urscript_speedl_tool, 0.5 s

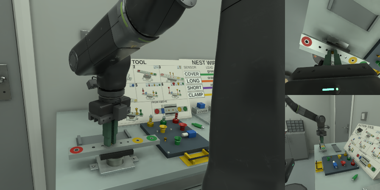R -71 282 472, 0 100 0, 60 0 80, 9. Base. Camera 364, 2 29 96, 100 -7 0

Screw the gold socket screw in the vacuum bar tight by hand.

speedl(in_tool([0.001, -0.001, 0.000, 0.00, 0.00, -1.02]), a=5)
rq_move(200)
set_base([0.000, 0.000, 0.000])
